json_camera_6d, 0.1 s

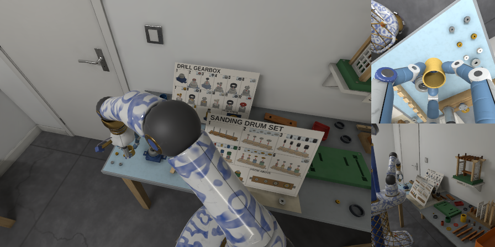R -233 111 743, 0 62 78, -26 -76 60, 29, tips 0 -21 146, 20 12 146, -20 11 146. Base. Camera 779, 0 -63 -78
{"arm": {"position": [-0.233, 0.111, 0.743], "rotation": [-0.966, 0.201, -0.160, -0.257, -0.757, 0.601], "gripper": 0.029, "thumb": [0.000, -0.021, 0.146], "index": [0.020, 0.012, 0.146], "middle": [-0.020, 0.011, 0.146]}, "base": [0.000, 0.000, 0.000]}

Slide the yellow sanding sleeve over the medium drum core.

{"arm": {"position": [-0.231, 0.110, 0.742], "rotation": [-0.967, 0.199, -0.162, -0.257, -0.758, 0.600], "gripper": 0.014, "thumb": [0.000, -0.007, 0.139], "index": [0.000, 0.001, 0.136], "middle": [0.000, 0.001, 0.136]}, "base": [-0.003, -0.039, 0.000]}
